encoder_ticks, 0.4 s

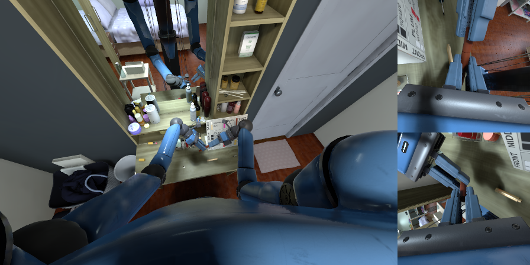R joints 17 4 98 51 -111 161, 444 -157 173, 0 76 -65, 31 -62 -72, 13. L joints -21 28 57 51 -100 104, 449 -111 142, -50 -63 -60, -87 32 38, 13. Torso joints 731. Base. Camera 98 -13 893, 52 -10 -85, -19 -98 0
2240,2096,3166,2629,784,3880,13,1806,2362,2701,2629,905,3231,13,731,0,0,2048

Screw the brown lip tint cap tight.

2240,2095,3167,2630,787,3917,28,1805,2362,2701,2627,905,3231,0,731,0,0,2048
